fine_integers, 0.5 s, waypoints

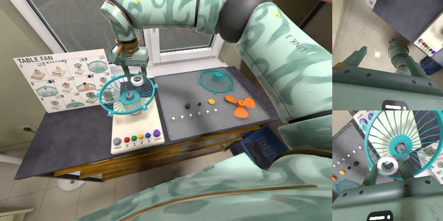R 538 -26 256, 0 0 -100, 39 92 0, 55. L 305 418 386, 0 0 -100, 28 -96 0, 110. Base. Head -18 55. Camera 145 -22 558, 55 -18 -82, -32 -95 0
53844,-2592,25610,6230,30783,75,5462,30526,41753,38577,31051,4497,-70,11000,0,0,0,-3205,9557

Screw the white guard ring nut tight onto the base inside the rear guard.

54853,2833,25302,376,31360,64,4475,30518,41705,38594,31045,4495,-69,11000,5,-8,-1,-3201,9557
